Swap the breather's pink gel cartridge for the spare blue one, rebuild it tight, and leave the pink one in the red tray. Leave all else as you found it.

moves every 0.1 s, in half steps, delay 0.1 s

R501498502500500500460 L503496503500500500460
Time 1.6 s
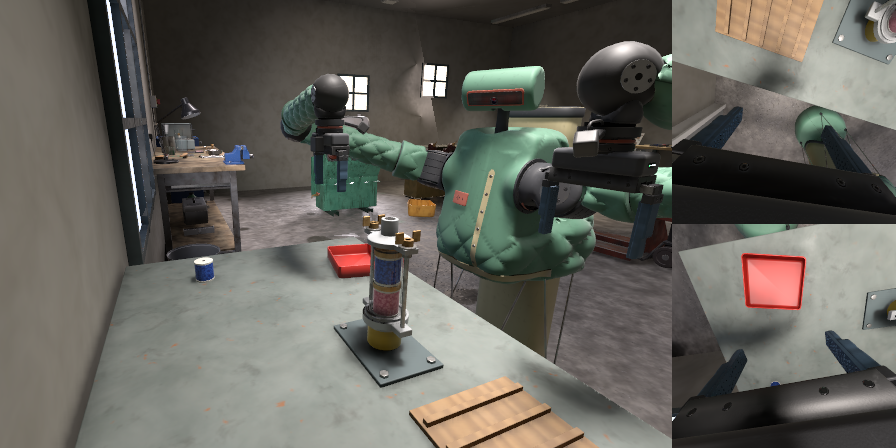C515 R496539481500600500547500412110e466503602 L589541380500600500453500588110e711516372

R502496499500510500460 L491492505500508500460
R505492493500524500460 L472484508500522500460
R505488488500534500500 L457478511500534500465
R505488488498538501463 L449478515498538501500
R505490488498538501500 L449478515498540501500
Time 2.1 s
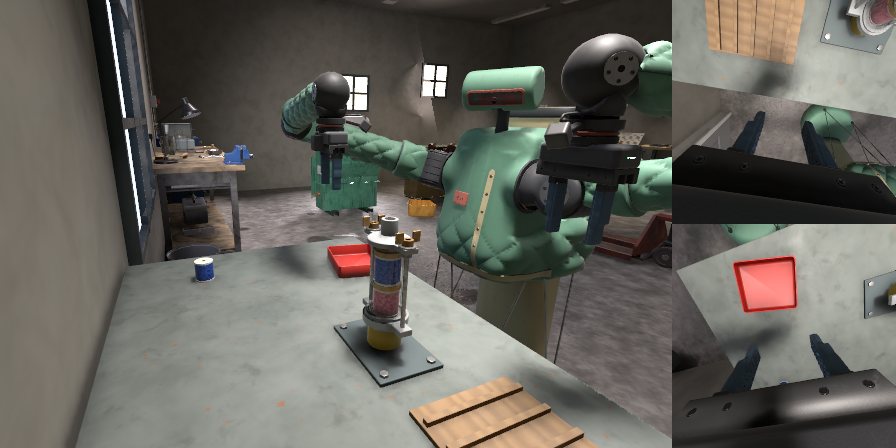C515 R497538478500600500527500404052e467500599 L581538381500600500472500596052e706499374

R507490486500538500500e506482479 L451476513500540500500
R505490485500538500500 L451476513501540502500
R505488485500538500500 L450476512501538502500
R507490486499538498500 L448478513500538500500
R505490488499538498500 L448482513498540501500
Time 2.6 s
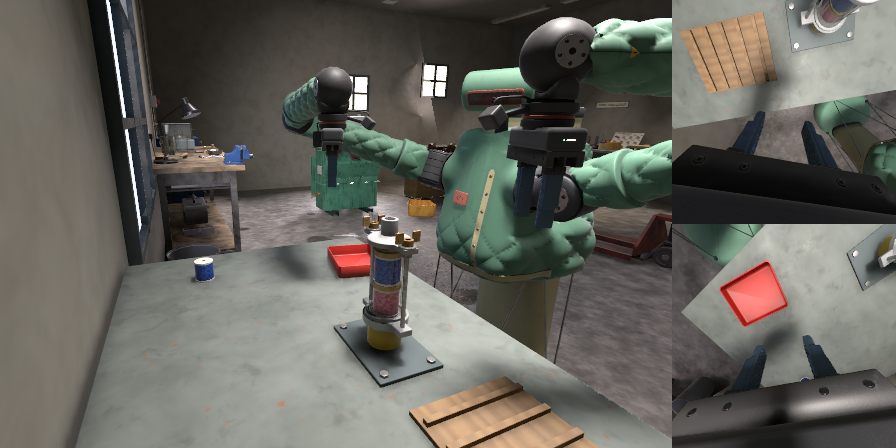C515 R498536474500600500493500400052e468495596 L568532384501600500507500600052e694483376

R505490488498538501500 L448486516498540501500
R507488486498538501500 L449488515500540500500
R507488486500538500500e509480477 L452490512500538500500
R505488488500538500500 L451492513500540503500
R507488486500538500500 L450494512500540503500
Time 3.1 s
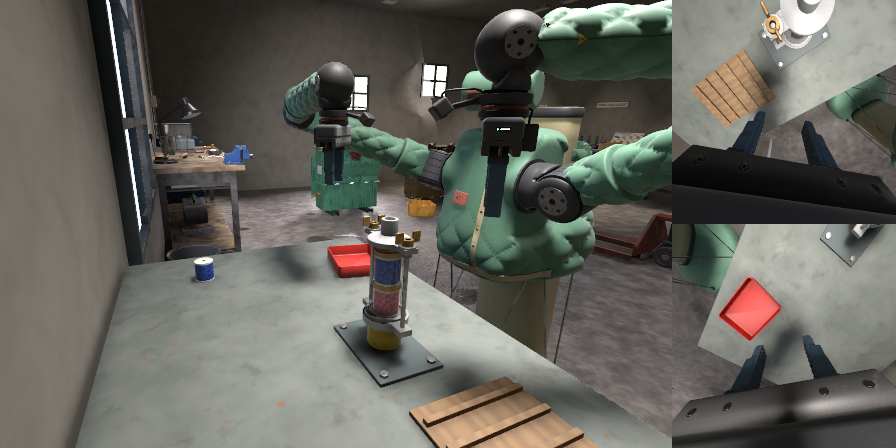C515 R499533470500600500459500409052e471490592 L554530386500600500542500591052e680475377

R507490486500536500500 L448496513500538500500
R505490488500536500500 L449498515500538500500
R505488488498538501500 L449498515500540500500
R507488486498538501500e510482478 L451496513498540501500
R507488486500538500500e510482478 L450496512498540501500
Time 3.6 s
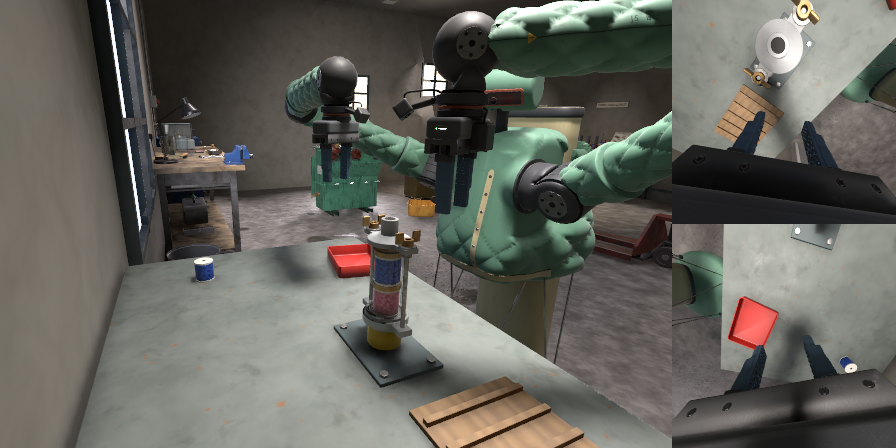C515 R500531465500600500431500427052e473485588 L540530389500600500572500570052e667470377

R507490486500538500500e509486477 L452498512501538502500
R505490485500538500500e507488478 L452500512501538502500
R504490486500538500500e509486479 L459512511500534500500
R505490488500536500500 L467526510498526501500
R506490492498526501500 L480540507498514501500
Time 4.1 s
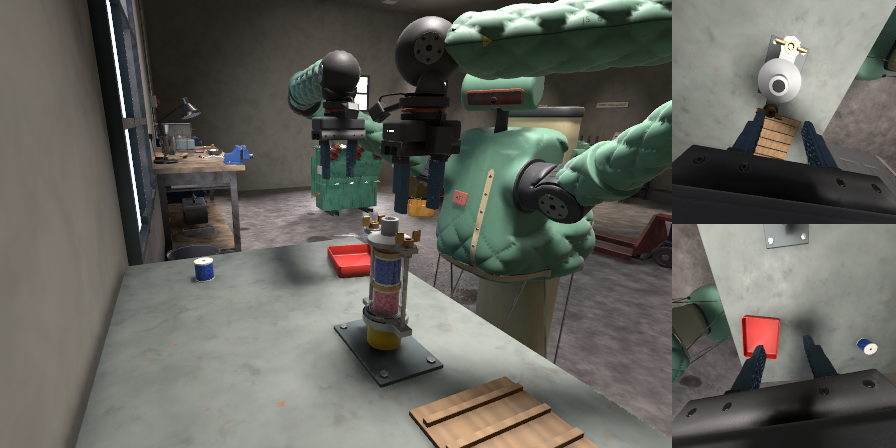C515 R502529461500600501410500457052e476479585 L528535391500600500590500543052e655469377

R503492497498512501500 L493546504
R501496502 L501536504
L501516504500500500500
R501498504
hold
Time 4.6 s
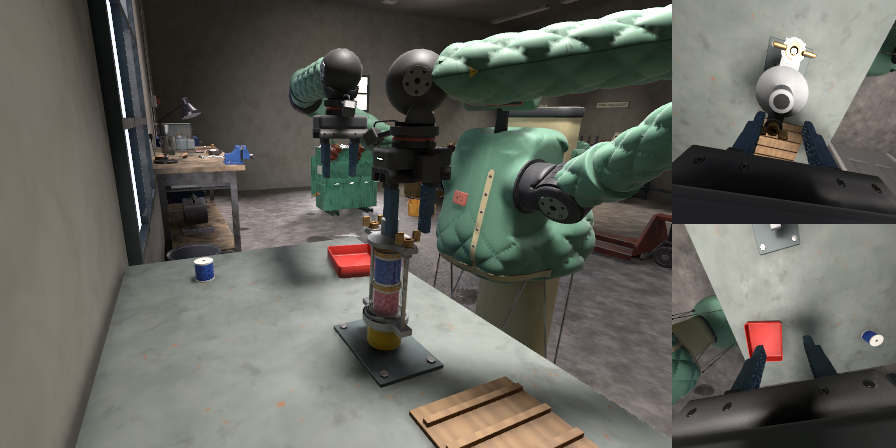C515 R502529460500600500409500460052e477478584 L528541392500600500590500543052e653471376

hold
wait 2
R501494504 L503494503
L504492505
hold
R503498503 L501496504
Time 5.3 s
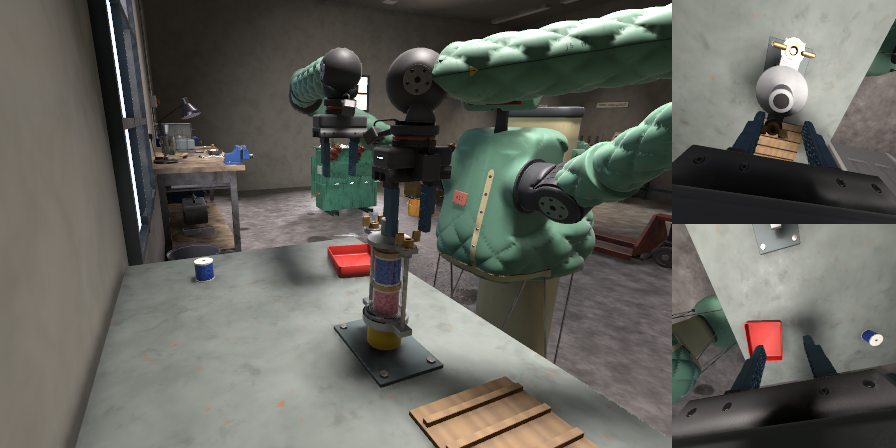C515 R502529461500600500409500459052e477478585 L528541392500600500590500543052e653471376

hold
L502498499
L509496477
L520496456
L536496459e527532482
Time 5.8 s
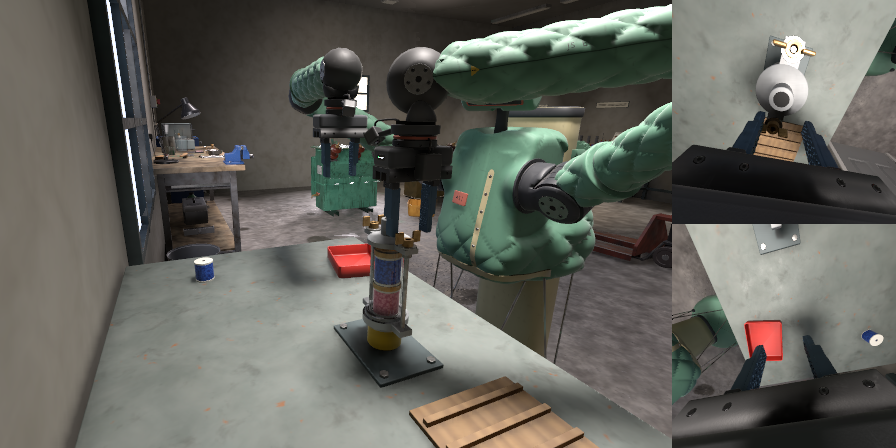C515 R502529461500600500409500459052e477478584 L530541387500600500591500543052e656473375

L547496481
L547496512
L537496537
L515494551
L492494552
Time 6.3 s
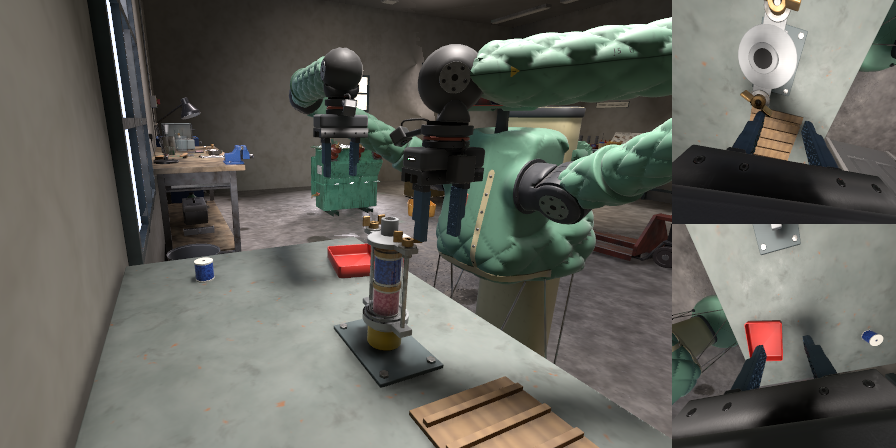C515 R502529461500600500409500459052e477478585 L539541389500600500590501543052e664476373

L467496539
L453498519
L454498492
L467496471
L488496455
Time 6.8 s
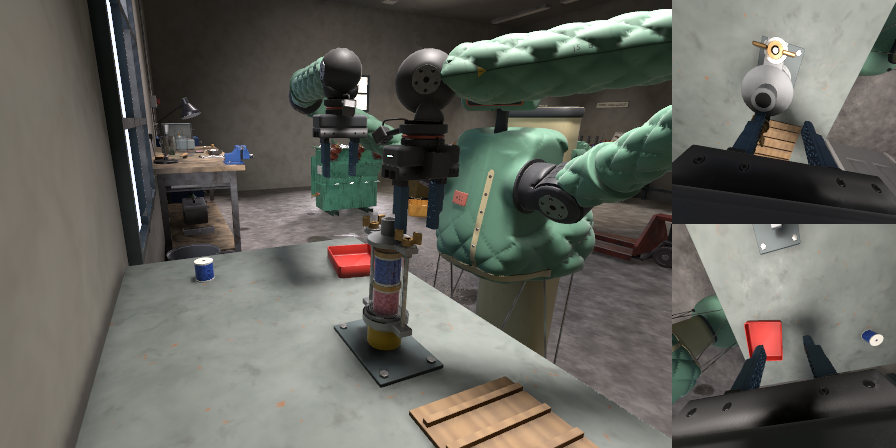C515 R502529460500600500409500459052e477478584 L529540392500600500590500543052e655472375

L510496454
L534496466
L546494486
L549496513
L539496535
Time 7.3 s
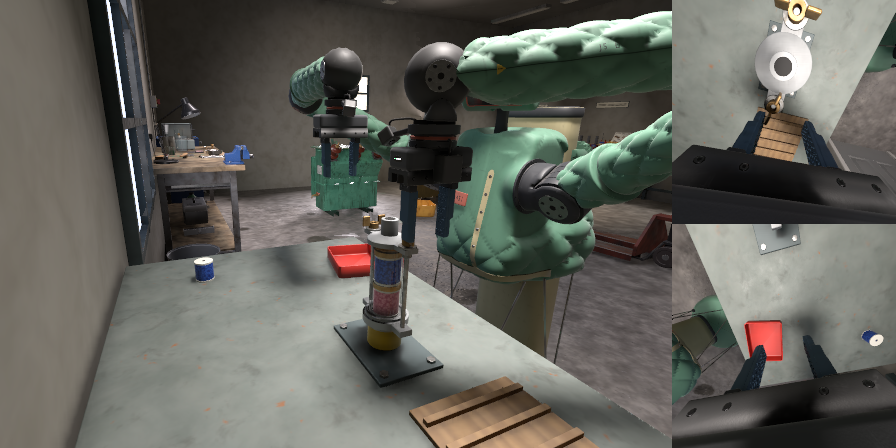C515 R502529460500600500409500459052e477478585 L535540384500600500590500543052e663476373

L516496549
L492494552
L467496542
L455496521
L454496492
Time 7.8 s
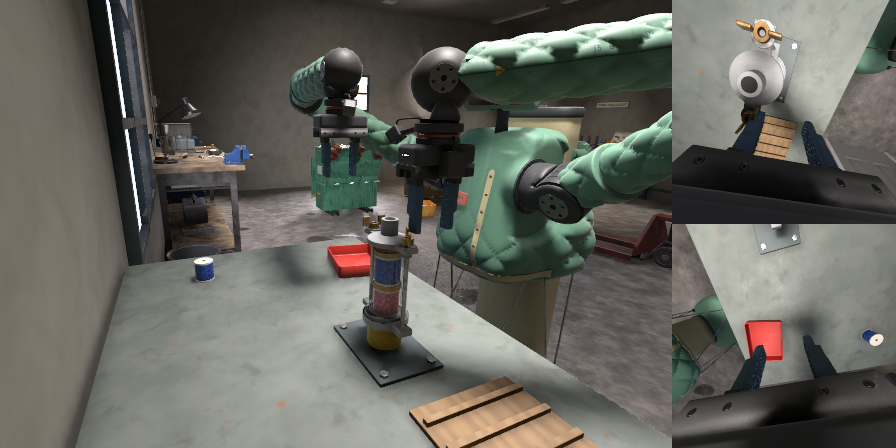C515 R502529461500600500409500459052e477478585 L535540394500600499590500543052e658472375

L464498470e456506495
L486496456
L512498453
L535494467
L548494485
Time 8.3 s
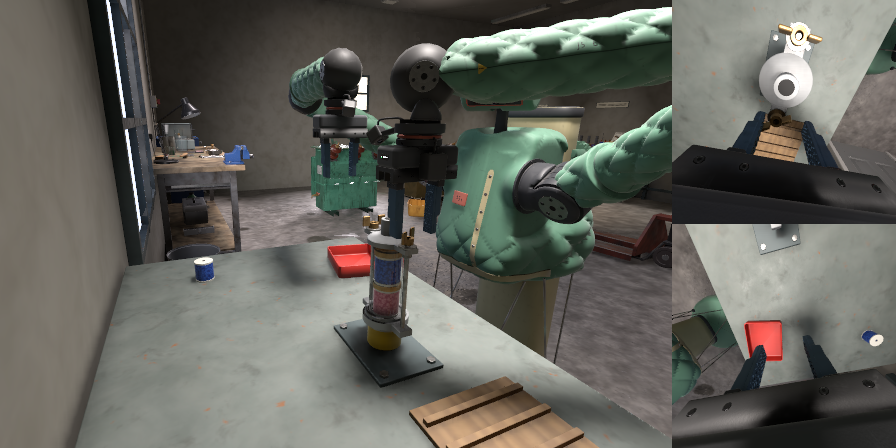C515 R502529460500600500409500459052e477478584 L530540385500600500590500543052e658475374

L549494513
L539496535500504500500
L520496544500516500500
L498496541500528500500
L477496531499534498500
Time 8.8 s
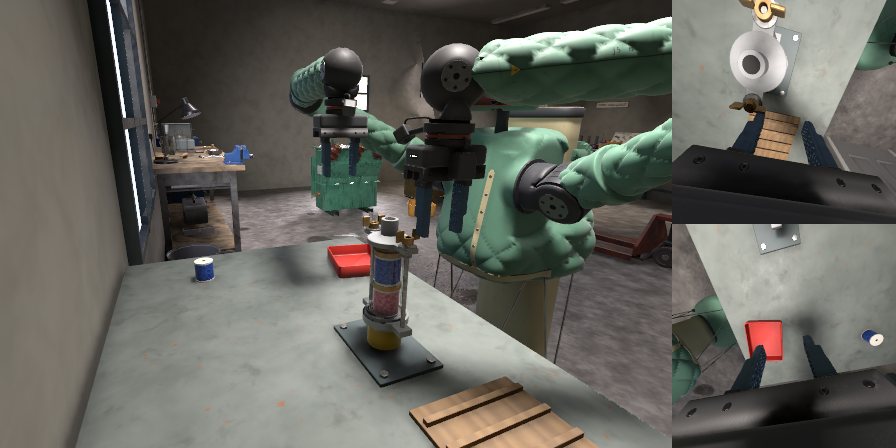C515 R502529461500600500409500459052e477478585 L539540390499600500593501536052e664477373

L463496516500536500500
L458498494500536500500
L462498475500536500500
L475496458500538500500
L491494450500536500500
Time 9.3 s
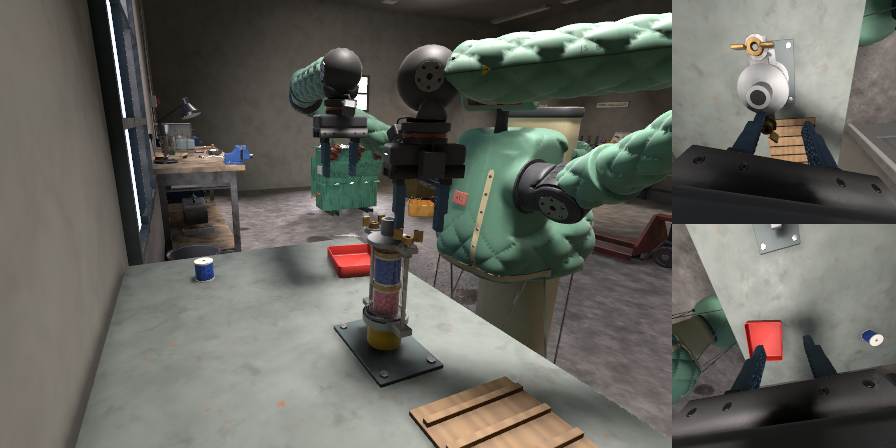C515 R502529460500600500409500459052e477478584 L530540388500600500600500501052e655476373

L511496448500536500500
L527496458500536500500
L540496476498536501500e527536482
R501496504 L543496495498536501500e528536484
L537496515500536500500
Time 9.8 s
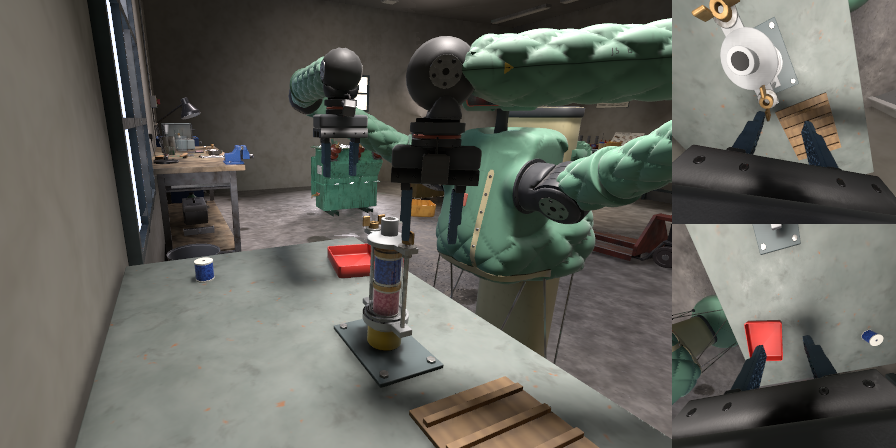C515 R502529461500600500409500459052e477478585 L535540379500600500596500472052e663484369

L522494531500536500500
L502494538499536498500
L483496538499532498500
L465498527500522500500
L458498515
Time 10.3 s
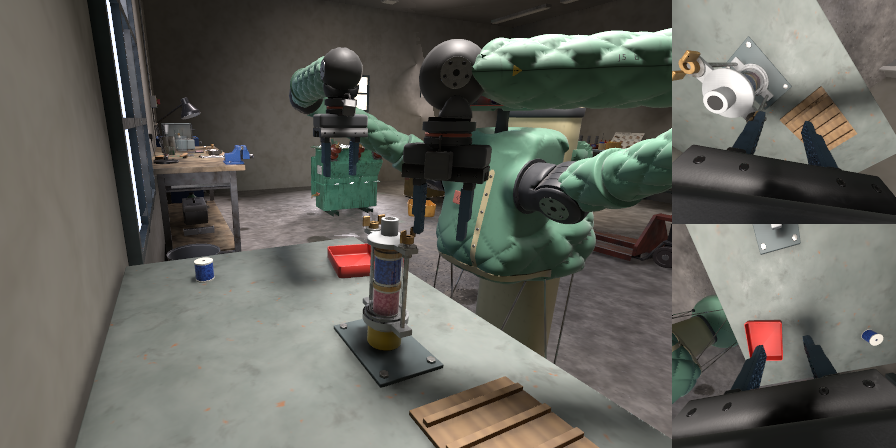C515 R502529461500600500409500459052e477478585 L536539386500600500583500444051e661483369

L470498508
hold
L501496502
hold
L500494503
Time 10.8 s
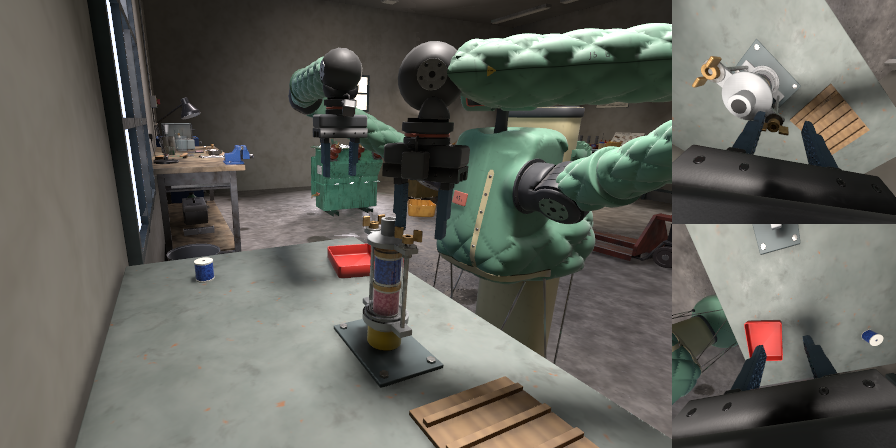C515 R502529461500600500409500459052e477478585 L531540387500600500582500443052e657482370

L492482509
L486472512
L480476504
L479492494
L486516493
